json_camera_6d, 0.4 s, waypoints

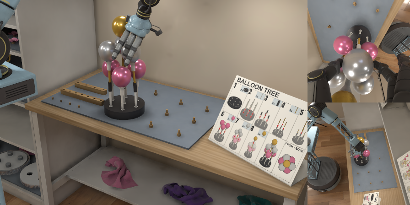R -99 -231 1833, -30 75 59, -38 47 -80, 82, tips 0 -56 176, 30 111 167, 0 50 178, -30 115 165. Camera 910, 0 -90 -43
{"arm": {"position": [-0.099, -0.231, 1.833], "rotation": [0.876, 0.460, -0.146, -0.380, 0.469, -0.797], "gripper": 0.082, "thumb": [0.000, -0.056, 0.176], "index": [0.030, 0.111, 0.167], "middle": [0.000, 0.050, 0.178], "ring": [-0.030, 0.115, 0.165]}}

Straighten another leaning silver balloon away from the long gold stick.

{"arm": {"position": [-0.087, -0.237, 1.842], "rotation": [0.854, 0.498, -0.151, -0.382, 0.404, -0.831], "gripper": 0.080, "thumb": [0.000, -0.054, 0.176], "index": [0.030, 0.119, 0.161], "middle": [0.000, 0.048, 0.178], "ring": [-0.030, 0.120, 0.161]}}
